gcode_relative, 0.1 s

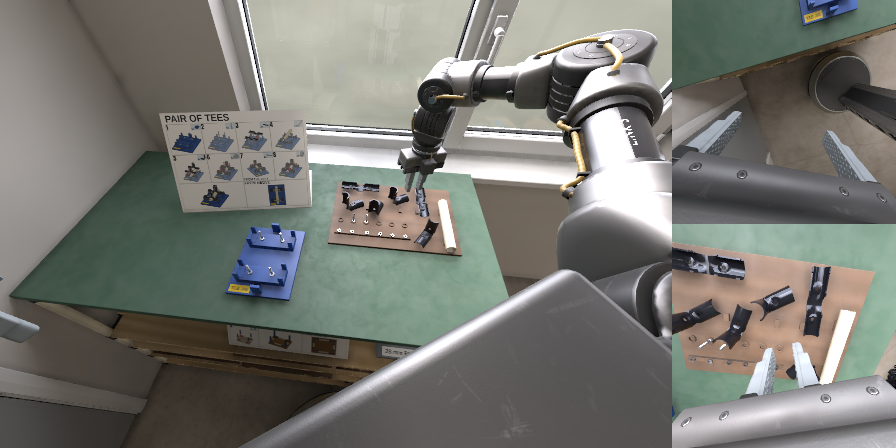R 541 -479 131, 0 0 -100, -20 -98 0, 24. L 420 290 334, 0 0 -100, -87 -50 0, 110. Base. Camera 119 -33 655, 57 -27 -77, -43 -90 0

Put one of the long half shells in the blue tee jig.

T1 G91 G1 X-2.0 Y-9.4 Z-8.1 A0.0 B0.0 C-2.5 S45.5
